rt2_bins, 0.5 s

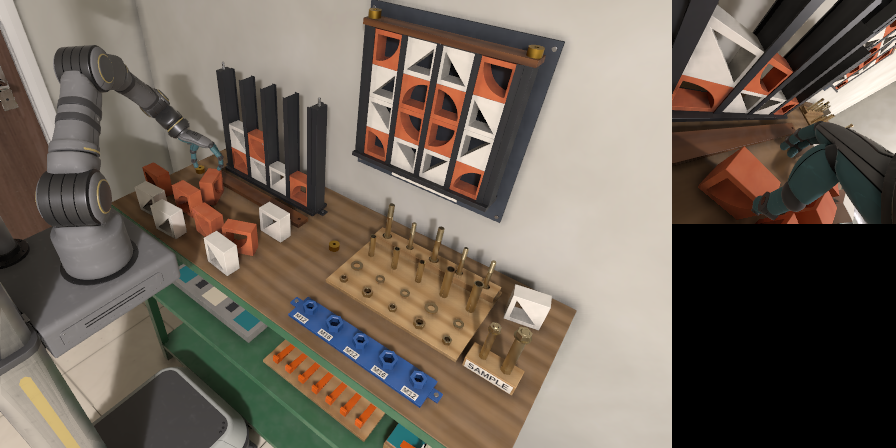R 478 178 909, 0 -12 -99, 47 -88 11, 63, tips 13 1 104, 18 77 106, 3 77 105. Base. Camera -175 -780 1599, 63 46 -63, 62 -78 4

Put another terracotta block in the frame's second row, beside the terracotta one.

0 128 127 111 129 127 127 83 129 132 128 128 125 128 128 124 128 128 128 128
